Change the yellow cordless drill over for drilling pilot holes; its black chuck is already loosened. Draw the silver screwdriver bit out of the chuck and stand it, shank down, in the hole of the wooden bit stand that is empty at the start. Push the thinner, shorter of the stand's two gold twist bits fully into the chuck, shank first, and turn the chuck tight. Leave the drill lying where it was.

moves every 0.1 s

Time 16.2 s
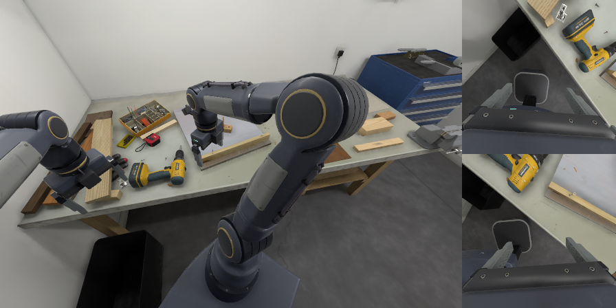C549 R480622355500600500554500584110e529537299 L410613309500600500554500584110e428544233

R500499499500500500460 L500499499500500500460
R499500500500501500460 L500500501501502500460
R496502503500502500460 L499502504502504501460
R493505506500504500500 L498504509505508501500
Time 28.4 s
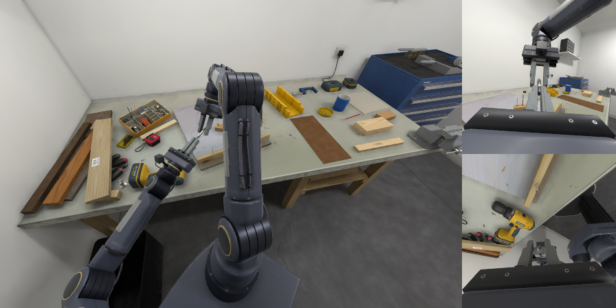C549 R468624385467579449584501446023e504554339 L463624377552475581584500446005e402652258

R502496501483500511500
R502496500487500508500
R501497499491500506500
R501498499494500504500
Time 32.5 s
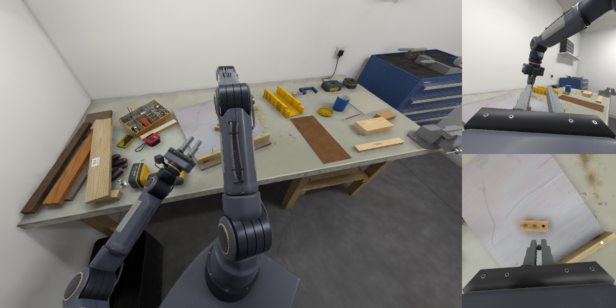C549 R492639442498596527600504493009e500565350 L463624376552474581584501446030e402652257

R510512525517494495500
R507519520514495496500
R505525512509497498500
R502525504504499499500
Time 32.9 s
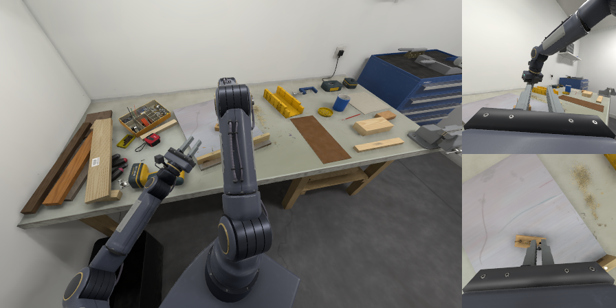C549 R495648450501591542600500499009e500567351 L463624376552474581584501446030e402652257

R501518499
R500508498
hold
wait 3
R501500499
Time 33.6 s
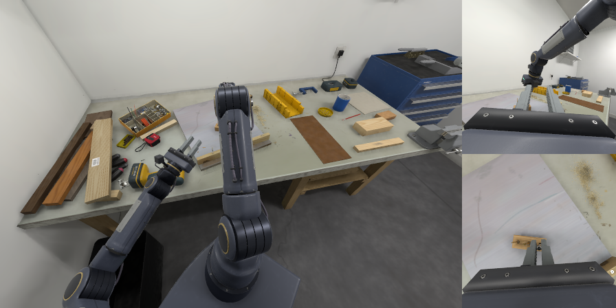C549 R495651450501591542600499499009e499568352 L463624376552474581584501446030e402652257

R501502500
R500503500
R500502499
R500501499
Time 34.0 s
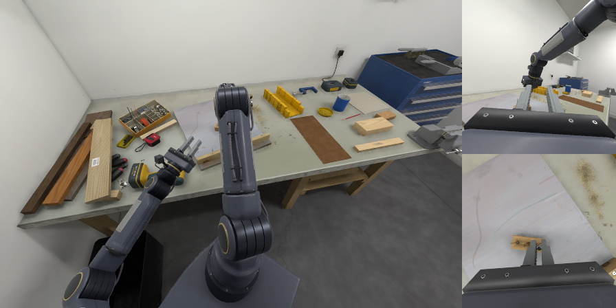C549 R495653450501591542600499499009e499569353 L463624376552474581584501446030e402652257

hold
R500501499
hold
R501502498
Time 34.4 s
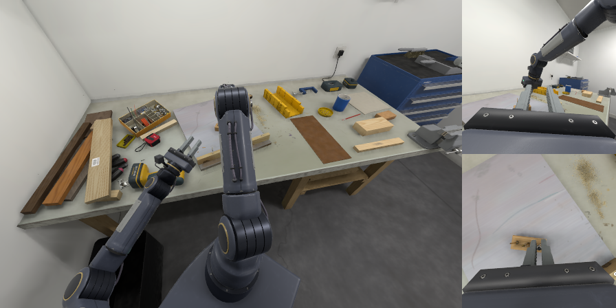C549 R495654450501591542600499499009e499570353 L463624376552474581584501446030e402652257

R501503498
R500505498
R500504499
R500505499
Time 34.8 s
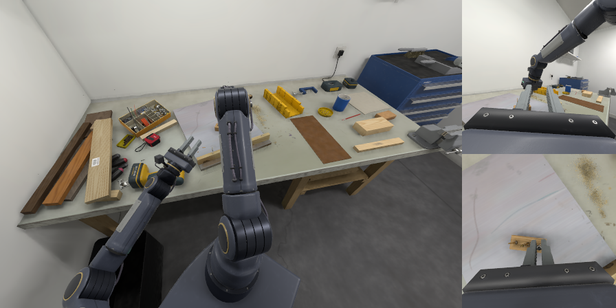C549 R495656450501591542600499499009e499570353 L463624376552474581584501446030e402652257

R500505499
R500504498
R500503498
R501503498
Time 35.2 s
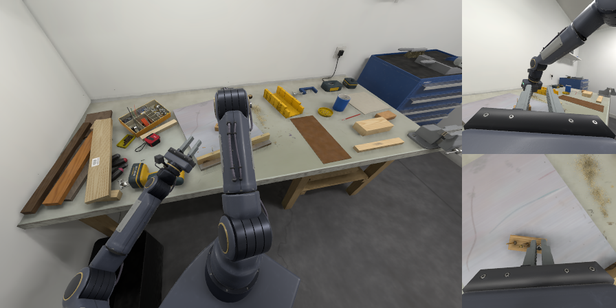C549 R495658450501591542600499499009e499571354 L463624376552474581584501446030e402652257

R500503499
R500501499
R500499499
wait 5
R500499498500500500510
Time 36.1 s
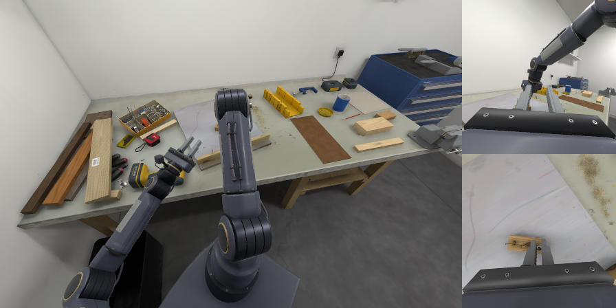C549 R495659450501591542600499499009e499572354 L463624376552474581584501446030e402652258

R500499498500500500509
hold
hold
R500496499
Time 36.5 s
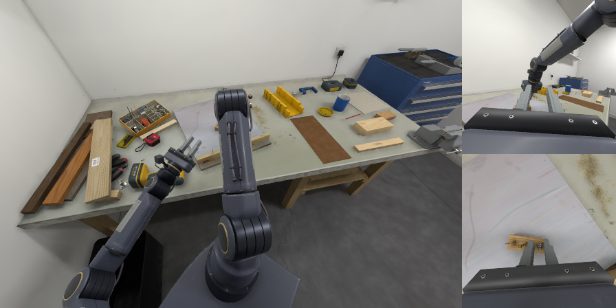C549 R495659450501591542600499499018e499572354 L463624376552474581584501446030e402652257

R500490499
R500481499
R500470499
R496466500
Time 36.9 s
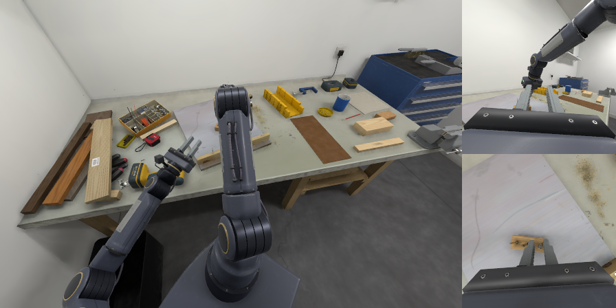C549 R494652450501591542600499499018e499569352 L463624376552474581584501446030e402652257

R480473503
R465487505
R460501506500499501500
R469509505
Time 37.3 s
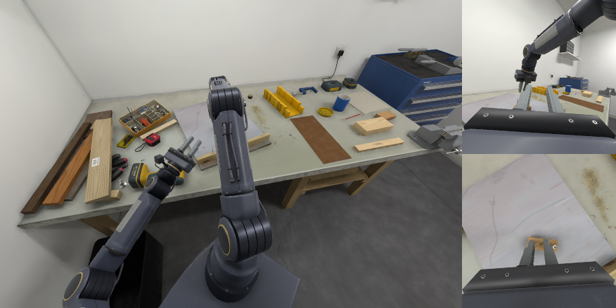C549 R483646453500591542600500500018e494571353 L463624376552474581584501446030e403652258

R482514502
R493514500
R500509499
R501503498500500500500
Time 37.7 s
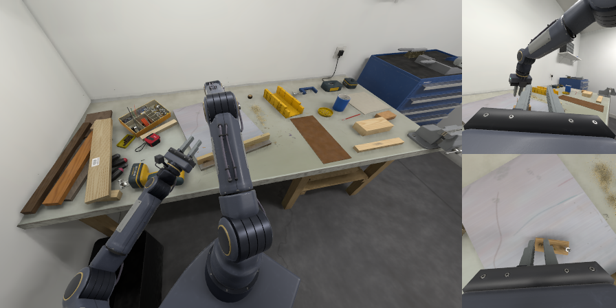C549 R479652453500591542600500500018e491574355 L463624376552474581584501446030e402652257

hold
hold
hold
R501506499
R501513499
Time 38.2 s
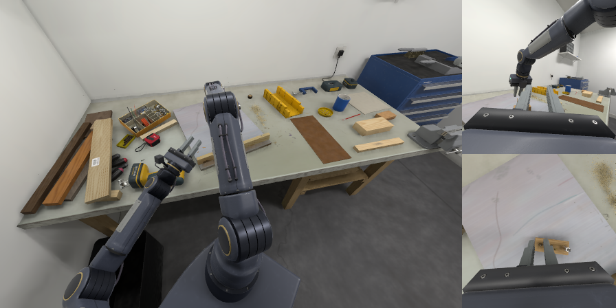C549 R479653453500591542600500500018e491575355 L463624376552474581584501446030e402652258

R501516499
R500514498
R500509498
hold
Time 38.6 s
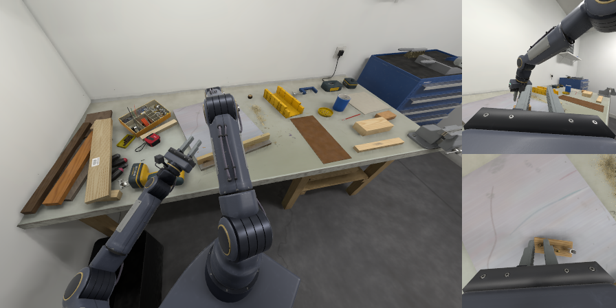C549 R479659453500591542600500500018e491577356 L463624376552474581584501446030e403652257

hold
R500498499500500500482
hold
hold
hold
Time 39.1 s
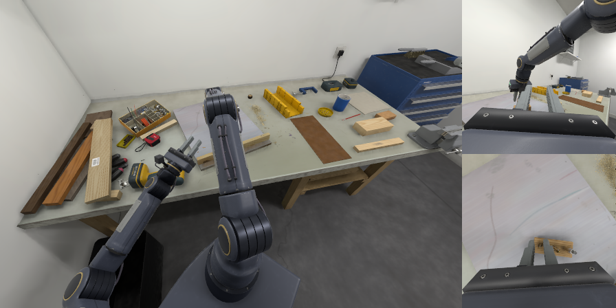C549 R479659453500591542600500500011e491577356 L463624376552474581584501446030e403652257

hold
hold
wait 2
R501490498
R501481498
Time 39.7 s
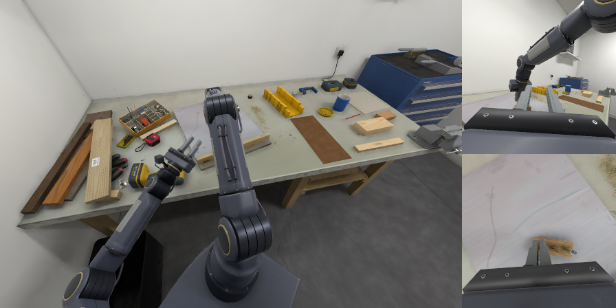C549 R479658453500591542600500500002e491577356 L463624376552474581584501446030e403652257

R500471498
R499467498
R500463493497501501500
R500464486493503502500
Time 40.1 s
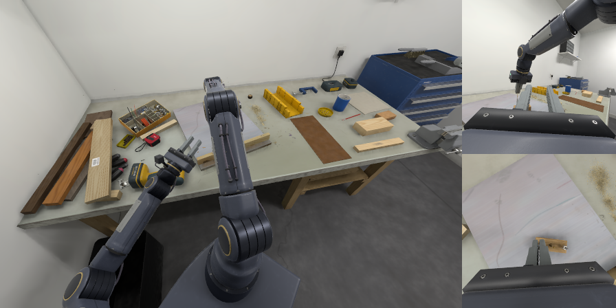C549 R479645452500591541600500500002e492572353 L463624376552474581584501446030e403652257

R499473477488505503500
R499485471484506504500
R499491468483506505500
R499491468483507506500
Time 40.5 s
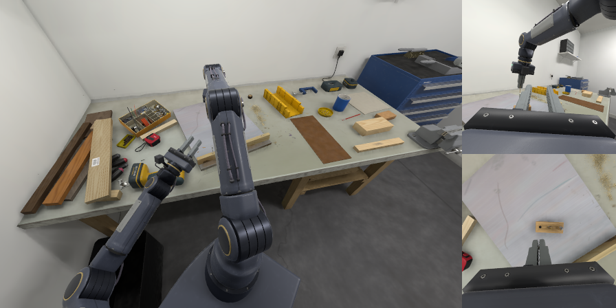C549 R478637442497597522599505491002e494570352 L463624376552474581584501446030e403652257

R498490467482507505500
R498490467482506505500
R498491467482507505500
R499491467482507506500
